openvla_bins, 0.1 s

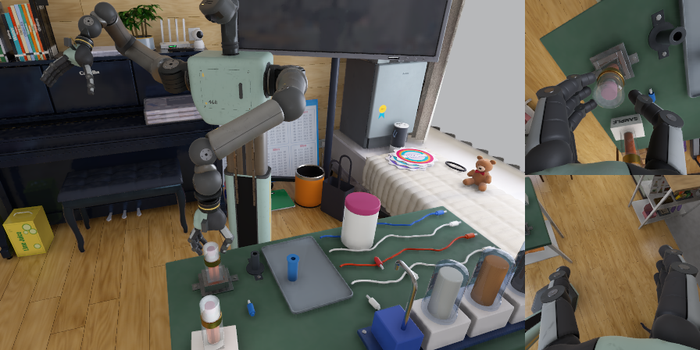R -669 -312 1187, -20 96 -21, -97 -22 -8, 126, tips 0 -75 145, 23 74 147, 0 74 147, -23 74 147. L -151 217 1030, -2 86 51, 98 11 -16, 55, tips 0 33 144, 23 -32 146, 0 -40 147, -23 -31 146. Base. Camera 838, -1 -87 -48

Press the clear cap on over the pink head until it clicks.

128 128 128 128 128 128 255 128 128 128 128 128 128 128 128 128 128 128 128 130 115 127 125 127 130 157 128 131 128 128 126 128 128 125 128 128 127 128 128 128 128
